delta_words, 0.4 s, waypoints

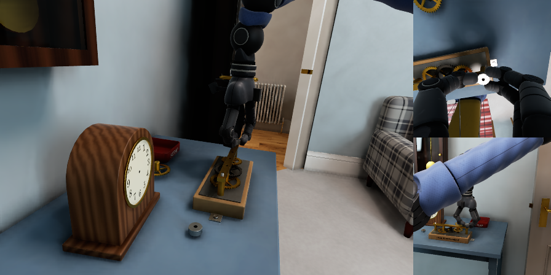R 90 218 612, 0 100 0, 48 0 88, 11, tips 0 -18 158, 15 14 160, -15 15 160. Base. Camera 299, 2 32 95, 100 -7 0

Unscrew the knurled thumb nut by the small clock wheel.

R right 2 up 1 near 1 ccw 45 close 11t500504498i500497498m500496498
